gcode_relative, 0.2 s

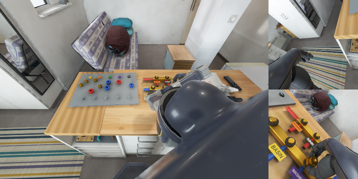R 244 -676 988, 0 1 -100, 88 -47 0, 23, tips 15 28 124, 23 67 125, 6 67 125, -10 40 62, -21 39 56. L 421 329 1066, 0 0 -100, -100 0 0, 96, tips 15 12 123, 21 -106 124, 4 -106 125, -13 -107 122, -28 -104 102. Base. Head -45 48. Camera 87 -57 1551, 47 -47 -74, -71 -71 0

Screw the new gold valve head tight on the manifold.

T1 G91 G1 X0.1 Y0.0 Z0.3 A-0.1 B0.2 C-23.7 S8.5
T1 M100 (thumb) -0.1 1.4 -0.6
T1 M100 (index) -0.1 -1.2 -0.1
T1 M100 (middle) 0.7 -1.1 -0.4
T1 M100 (ring) 0.0 -0.1 -1.5
T1 M100 (little) -0.2 0.1 -1.1
T2 G91 G1 X0.3 Y0.4 Z-0.3
